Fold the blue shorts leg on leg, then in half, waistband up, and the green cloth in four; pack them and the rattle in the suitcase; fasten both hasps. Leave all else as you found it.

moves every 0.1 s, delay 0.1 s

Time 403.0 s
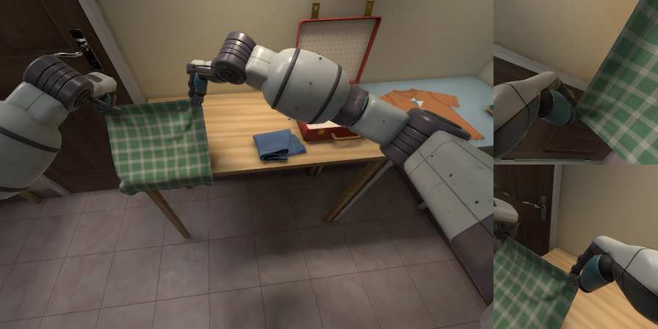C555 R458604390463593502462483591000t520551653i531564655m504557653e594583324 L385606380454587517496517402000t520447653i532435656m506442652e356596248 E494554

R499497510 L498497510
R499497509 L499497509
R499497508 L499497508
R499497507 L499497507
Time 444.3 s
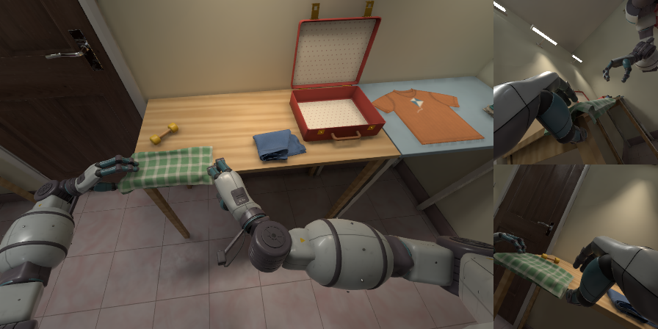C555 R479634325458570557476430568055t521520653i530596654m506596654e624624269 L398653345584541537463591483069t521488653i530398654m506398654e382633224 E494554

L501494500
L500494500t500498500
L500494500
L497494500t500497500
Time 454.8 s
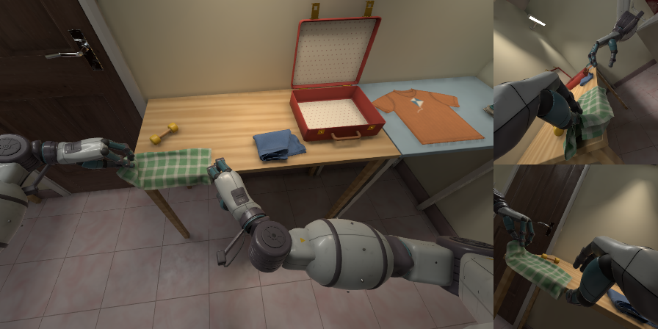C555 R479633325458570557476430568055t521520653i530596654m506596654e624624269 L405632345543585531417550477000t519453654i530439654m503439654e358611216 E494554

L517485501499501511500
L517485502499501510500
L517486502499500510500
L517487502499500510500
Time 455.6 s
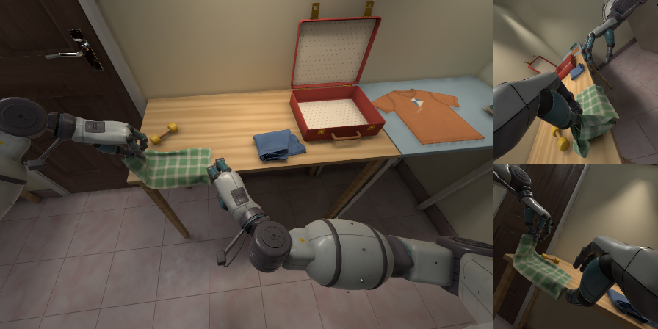C555 R479633325458570557476430568055t521520653i530596654m506596654e624624269 L418621347515595527405522476000t519453654i530439654m503439654e352600227 E494554

L515489502500500507500
L514490501499500506500
L512492501499500505500
L510493501500500504500
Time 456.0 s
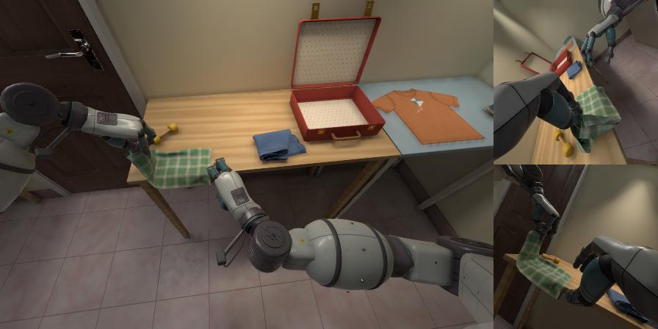C555 R479633325458570557476430568055t521520653i530596654m506596654e624624269 L424616347505597526404511476000t519453654i530439654m503439654e352598233 E494554

hold
L502498500500500501500
L500500500
hold
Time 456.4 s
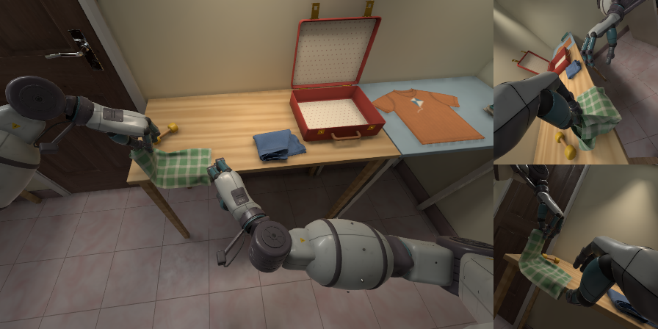C555 R479633325458570557476430568055t521520653i530596654m506596654e624624269 L426615348502597526403508476000t519453654i530439654m503439654e353598235 E494554

hold
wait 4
L504500500500500501500
L507501501500500502500
L510502501500500503500
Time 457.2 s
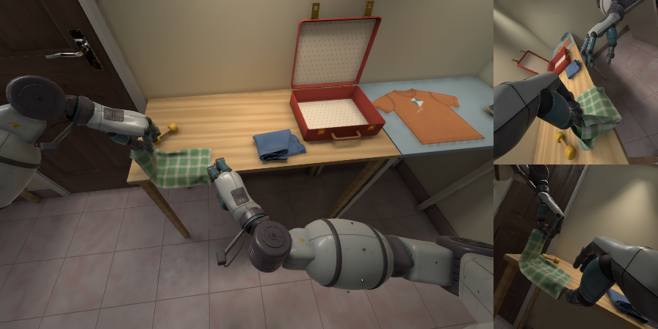C555 R479633325458570557476430568055t521520653i530596654m506596654e624624269 L427615348501597526403507476000t519453654i530439654m503439654e353598236 E494554

L511502501499500504500
L513503501499500504500
L514503501500500504500
L514504500500500505500
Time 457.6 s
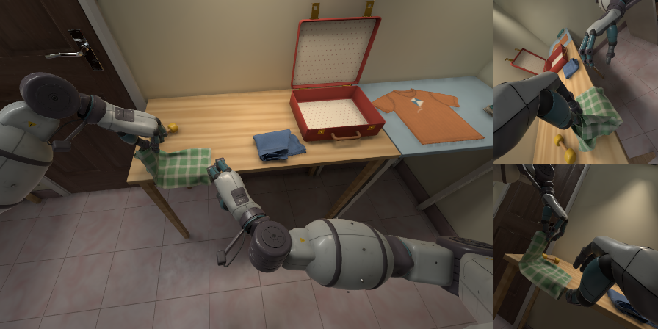C555 R479633325458570557476430568055t521520653i530596654m506596654e624624269 L432616348496597525403502475000t519453654i530439654m503439654e355600241 E494554

L514505501500500505500
L514506502500500504500
L514507501499500504500
L513508500499501504500
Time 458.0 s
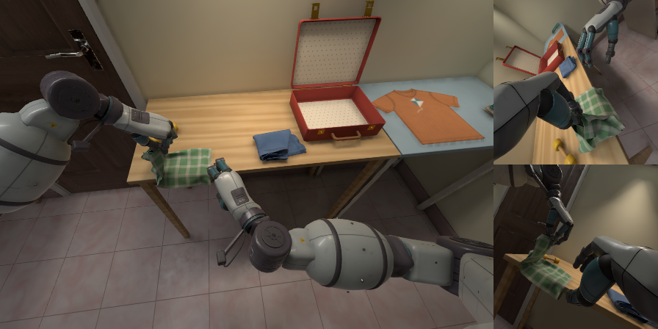C555 R479633325458570557476430568055t521520653i530596654m506596654e624624269 L438619349489597524403495475000t519453654i530439654m503439654e359602246 E494554

L513508500500500504500
L511508500500500503500
L509507501500500503500
L507507501
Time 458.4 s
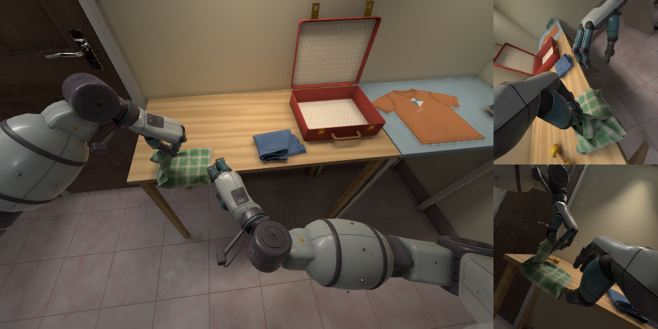C555 R479633325458570557476430568055t521520653i530596654m506596654e624624269 L443622349484596523404490476000t519453654i530439654m503439654e362603250 E494554

L507506500500500502500
hold
hold
hold
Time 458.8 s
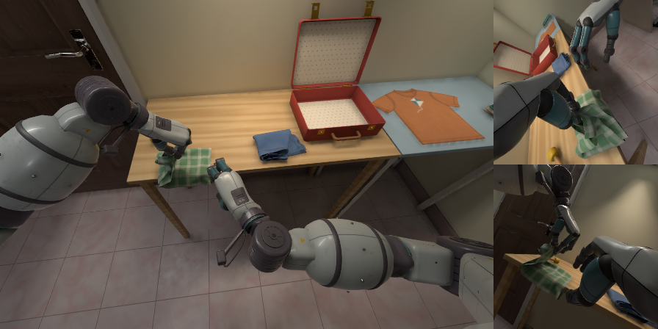C555 R479633325458570557476430568055t521520653i530596654m506596654e624624269 L445624349482596523404487476000t519453654i530439654m503439654e363604251 E494554

hold
hold
hold
hold
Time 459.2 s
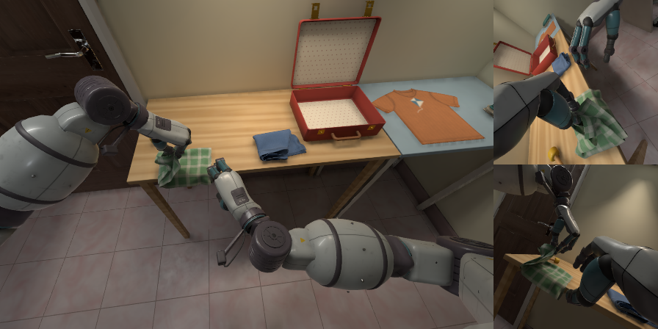C555 R479633325458570557476430568055t521520653i530596654m506596654e624624269 L445624349482596523404488476000t519453654i530439654m503439654e363604251 E494554

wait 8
R506500500500499499500 L502502500500501502500
R513499501501497499500 L504504501499501503500
R520498502501496499500 L507505501499501505500
R524498502501495499500e530474496 L508506500500501506500
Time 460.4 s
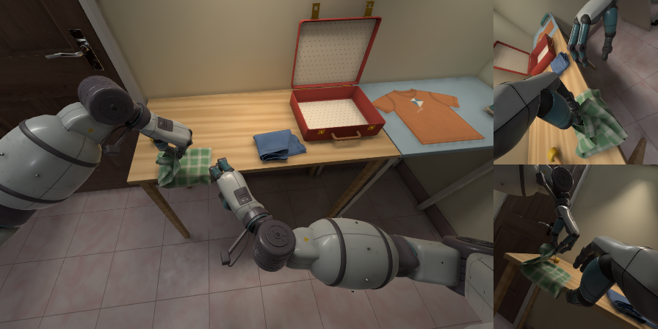C555 R482633325457570557473430566055t521520653i530596654m506596654e630620268 L446625350479595522404484477000t519453654i530439654m503439654e365605253 E494554

R527498501501495499500e533470495 L508507500500502506500
R528498502502494499500e534468492 L508508500499502507500
R528498502502494499500e533467490 L509509501499502508500
R529498502501494499500 L510510501500502508500
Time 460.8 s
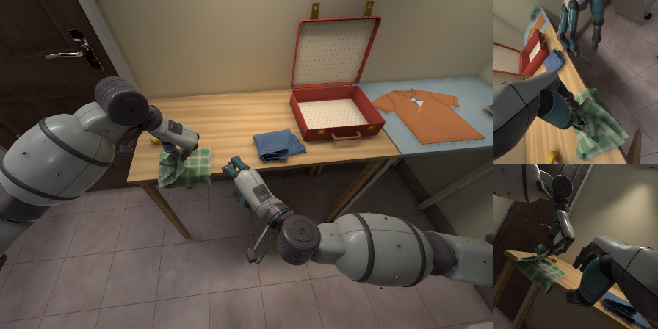C555 R494632326454569555467429562055t521520653i530596654m506596654e644606265 L449628350470593522405475479000t519453654i530439654m503439654e368605258 E494554

R527498502501495499500 L510511500499502508500
R524498501501495499500 L510511500499503509500
R520498501501496499500 L511511500500503509500
R516499502501497499500 L510511500500502509500
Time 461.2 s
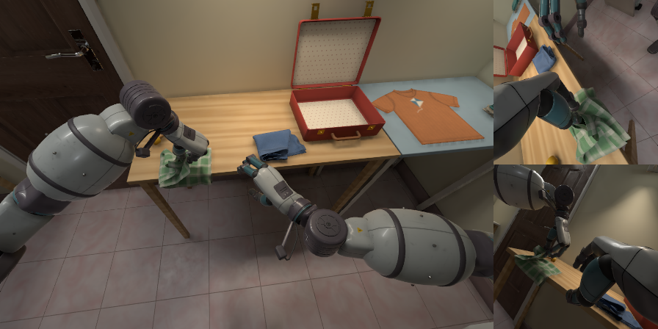C555 R505631327451569553461428558055t521520653i530596654m506596654e654595260 L453633350460589523409463483000t519453654i530439654m503439654e373607264 E494554

R509499501 L510511500500502508500
R503500500500499500500 L509511500500503508500
L508511500500503508500
L507509500500502507500
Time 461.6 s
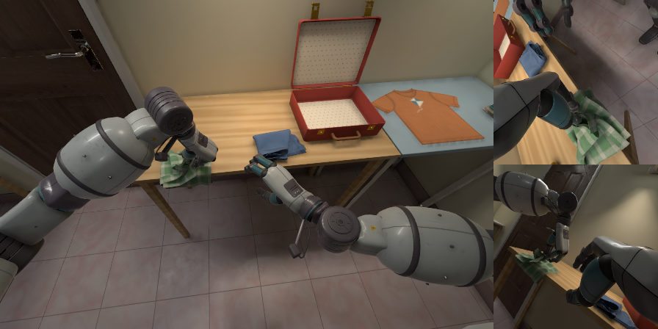C555 R508631327450569552459428556055t521520653i530596654m506596654e656592259 L457638350450583524414452487000t519453654i530439654m503439654e378608269 E494554

L508509500500502506500
L507509499500502506500
L505508499500501505500
L504506500500501504500
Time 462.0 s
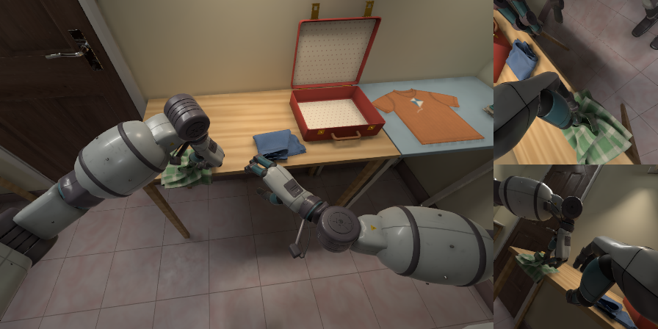C555 R508631327450569552459428556055t521520653i530596654m506596654e656592259 L459641350443578525418444489000t519453654i530439654m503439654e382609272 E494554

hold
hold
hold
L500500499
hold
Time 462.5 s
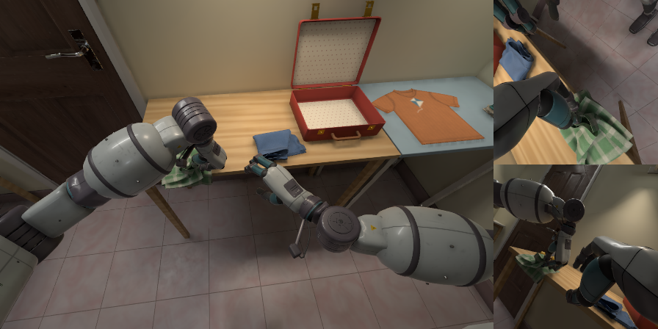C555 R508631327450569552459428556055t521520653i530596654m506596654e656592259 L460642350441577525420441489000t519453654i530439654m503439654e383609273 E494554

hold
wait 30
L502500501
L504500501
L505501501
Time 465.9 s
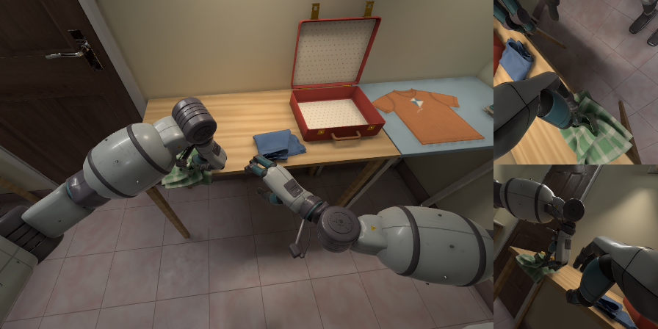C555 R508631327450569552459428556055t521520653i530596654m506596654e656592259 L461643350441577525420442489000t519453654i530439654m503439654e384609273 E494554

L506501501
L507500501
L507500501
L506500501
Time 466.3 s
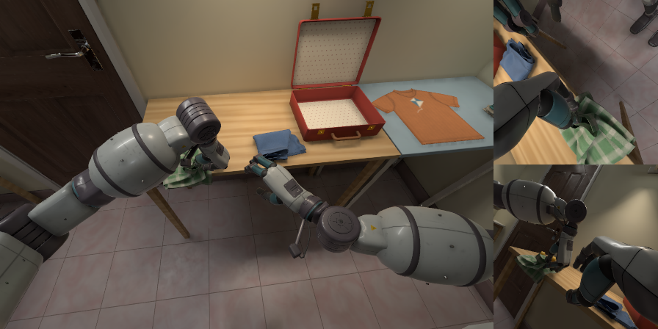C555 R508631327450569552459428556055t521520653i530596654m506596654e656592259 L463643351441577525420441489000t519453654i530439654m503439654e386610275 E494554

L504500501
L502500500
hold
hold
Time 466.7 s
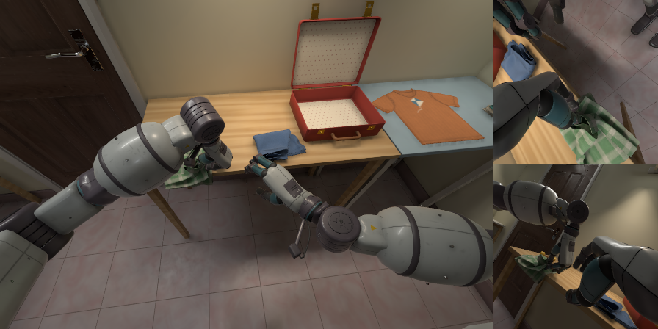C555 R508631327450569552459428556055t521520653i530596654m506596654e656592259 L465643351441577525420442489000t519453654i530439654m503439654e387610275 E494554

hold
hold
hold
hold
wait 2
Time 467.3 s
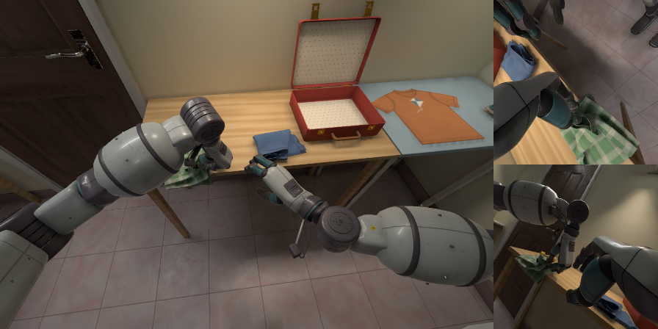C555 R508631327450569552459428556055t521520653i530596654m506596654e656592259 L465643351441577525420442489000t519453654i530439654m503439654e387610275 E494554

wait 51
L499499500t506467486i498520491m504509495
L498498500t504484493i499503498m503499498
L497498500t502505498i500486500m500483501
L497498500t502512499i500480500m500483500
L497498500t503515501i500479499m500483500
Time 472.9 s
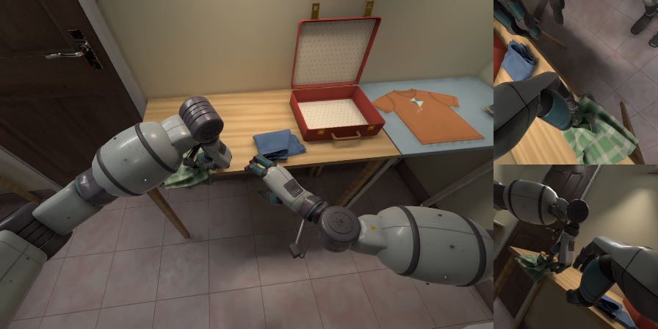C555 R508631327450569552459428556055t521520653i530596654m506596654e656592259 L464642351441577526420442489002t520453652i530433655m505429655e386610275 E494554

L497498499t501510501i500488499m501493499
L497498499t500503501i500497501m500498500
L499498500
L506497500i500501500
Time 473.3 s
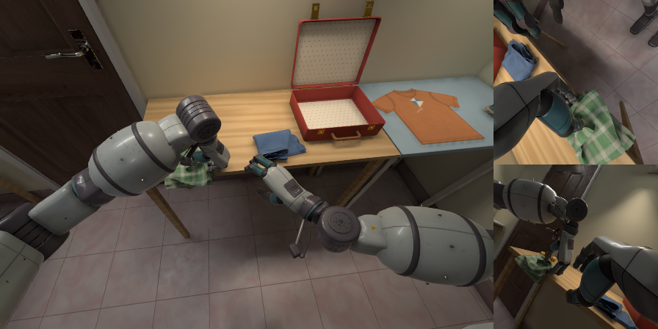C555 R508631327450569552459428556055t521520653i530596654m506596654e656592259 L463641351441577526420442489027t521466654i530418655m506419654e385609275 E494554

L514496501
L518495501e512499512
L517494500
L512492499500499498500
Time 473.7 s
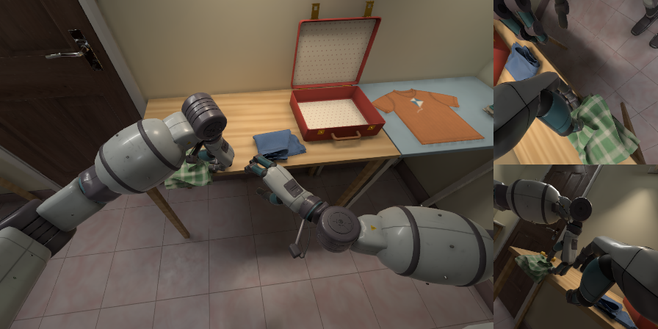C555 R508631327450569552459428557055t521520653i530596654m506596654e656592259 L468639351441576526420441490027t521466654i530419654m506419655e389609279 E494554

L506489499500498495500
L503485498500497492500
R500500500 L502483498500496491500
L501480498501496490500
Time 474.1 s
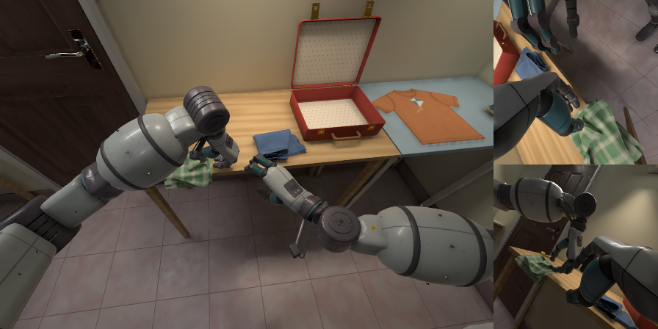C555 R508631327450569552459428556055t521520653i530596654m506596654e656592259 L472634350447581524415449487027t521466654i530418654m506419655e389610278 E494554

L501479497501496490500
L500481497500495490500
L500483498499494490500
L499485499498493490500
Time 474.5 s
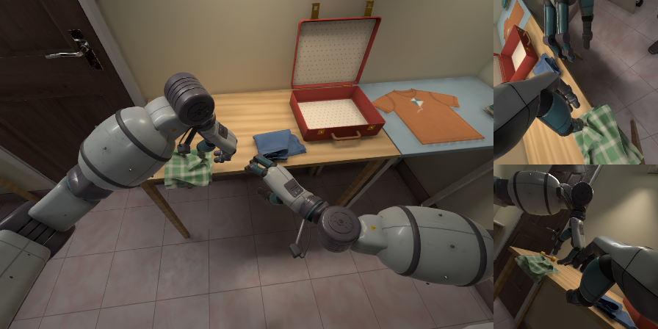C555 R508631327450569552459428556055t521520653i530596654m506596654e656592259 L472625349460589521409464479027t521466654i530418654m506419655e387611275 E494554

L497487499498493491500
L495488499497492491500
L494487499497492491500
L492488499497492491500
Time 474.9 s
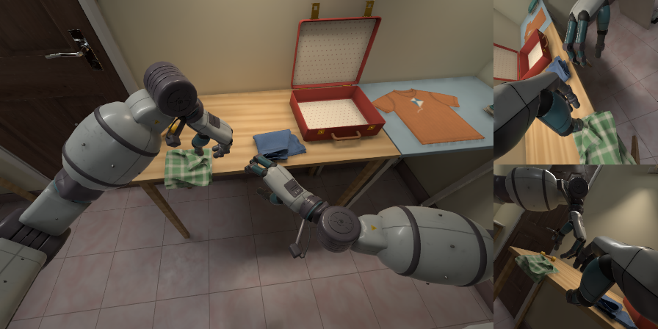C555 R508631327450569552459428556055t521520653i530596654m506596654e656592259 L471620348470594514408475471027t521466654i530418654m506419655e385612272 E494554

L491490499497492492500
L490491499498492492500
L490491499498492492500
L489493498497493492500
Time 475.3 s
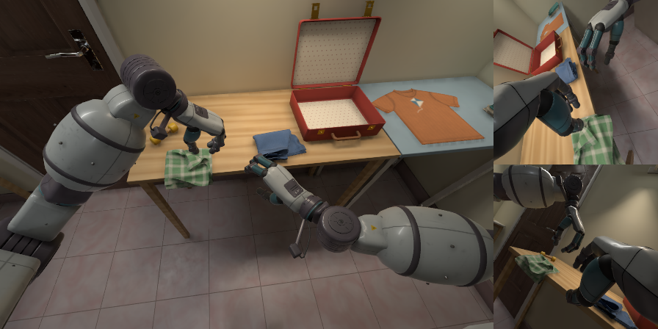C555 R508631327450569552459428556055t521520653i530596654m506596654e656592259 L468615347481598508409485461027t521466654i530418654m506419655e382613267 E494554

L488494499497494493500
L488496499498494494500
L489496499498494494500
L490497499498495494500
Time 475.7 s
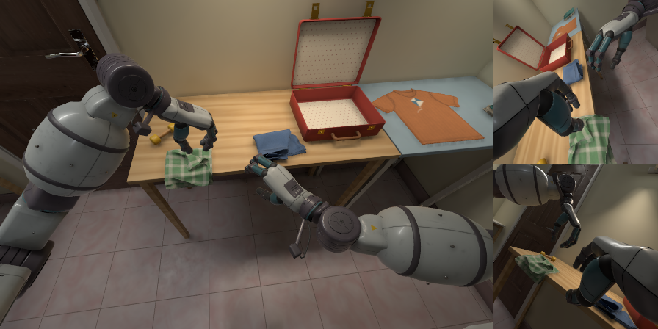C555 R508631327450569552459428556055t521520653i530596654m506596654e656592259 L463613346491600503412494453027t521466654i530418654m506419655e379615262 E494554

L490498499498495495500
L491499499499496496500
L493500499499497497500
L496500500499498498500
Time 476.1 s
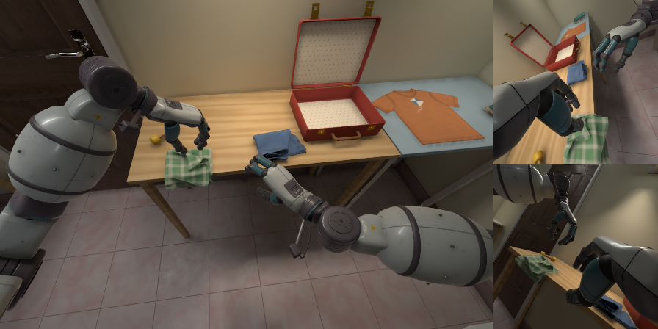C555 R508631327450569552459428556055t521520653i530596654m506596654e656592259 L459612346499600500415499447027t521466654i530418654m506419655e377616257 E494554

L498500500
hold
L500500500
Rt500498500i500503500m500502500 Lt500501500i500499501m500498500
R497500500t500494500i500506500m500506500 L498500498501499498500t500505500i500495501m500495500
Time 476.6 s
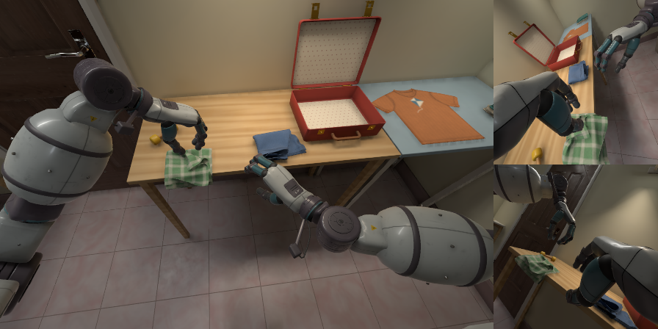C555 R508631327450569552459428556055t521520653i530596654m506596654e656592259 L459612345500600500416500446027t521466654i530418654m506419655e377616257 E494554

R494501501501501501500t500491500i500509500m500509500 L497501495502498497500t500508500i500492500m500492500
R492502501502502501500t500489500i500510500m500510500e493510504 L495501493503497496500t500510500i500490500m500490500
R492503500t500489500i500511500m500510500 L495501493503497495500t500511500i500489500m500489500
R491502501501502501500t500491500i500508500m500508500 L495502493503497495500t500511500i500489500m500489500
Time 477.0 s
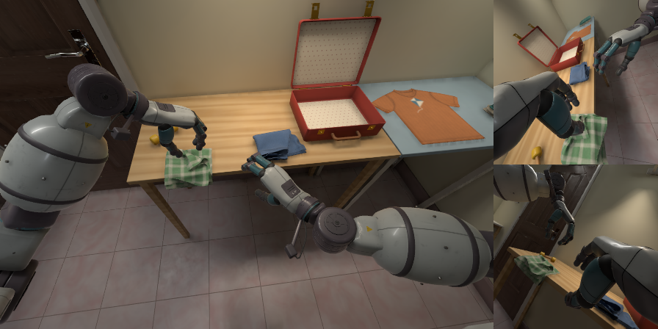C555 R505631327450568554461427556076t521510653i530606654m506607654e654595260 L457612343505600503418505444046t521475654i530409655m506409655e375618250 E494554

R491503501501502501500i500505500 L495503492502496495500t500511500i500489500m500489500
R490503501502502501500 L494502492503496494500t500511500i500489500m500489500e492505475
R490503501502503501500 L494503491504496493500t500511500i500489500m500489500
R489504501502503502500 L493504491504496493500t500510500i500491500m500490500
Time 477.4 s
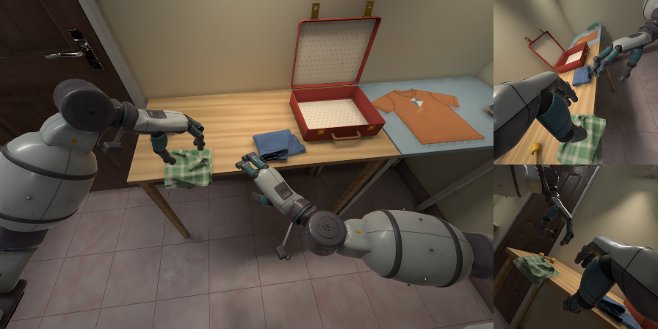C555 R501633328451566557464425556090t521503653i530613654m506613654e649602261 L455613340513599508422515440074t521489654i530394655m506394655e372621239 E494554

R488504501502503502500 L493504491504495493500
R488504501502503502500 L493504491504495493500
R488504501502503501500 L492504490504495492500
R487505501503503501500e486517502 L492505490504495492500
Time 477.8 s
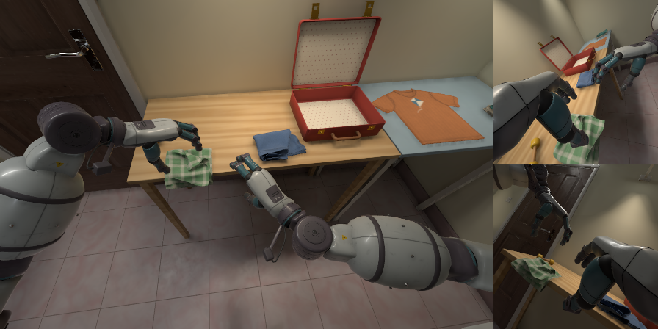C555 R496634328451563560468423555090t521503653i530613654m506613654e644610260 L452615337522596515429527435089t521497654i530387655m505387655e371624225 E494554

R486505501503503502500 L492506490504495491500
R487506501502503502500 L492507491505494491500
R487506502502503502500 L491507492505494491500
R487506501503503502500 L491508492505494491500
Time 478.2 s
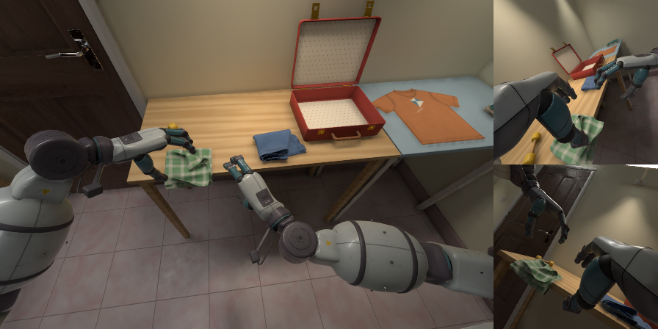C555 R491636329453560565473420554090t521503653i530613654m506613654e637617260 L449617333533591524439540432090t521497654i530387655m505386655e374629208 E494554

R487507501503504502500 L491508493505494491500
R487506502503504502500 L491508494505494490500
R487506502503503502500e482515500 L491508495506494490500
R487507502503503502500e483514500 L491509496506493492500
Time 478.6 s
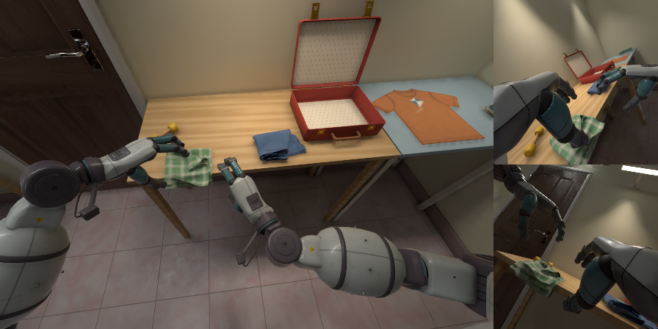C555 R485639330454555569478417552090t521503653i530613654m506613654e629625259 L445620330543583535452554431090t521497654i530387655m505386655e382634192 E494554

R487507501502504502500e482515499 L490509496507492493500
R487507501502504502500 L489509496508492493500
R488507501503504502500 L489510496508492493500
R488507502503504502500 L488511497508492494500
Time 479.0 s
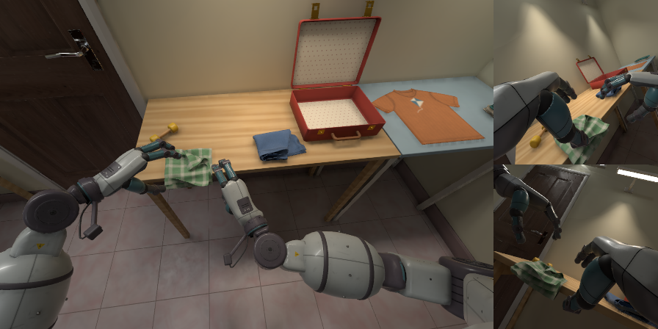C555 R480642331456551574483415550090t521503653i530613654m506613654e621631258 L440623329547574549466566433090t521497654i530387655m505386655e392638179 E494554

R489507502503504502500 L488511497507492494500
R489508501503504501500 L489512497507492494500
R489509500503504500500 L489512497508492494500
R488509501503504500500 L490513497508492494500
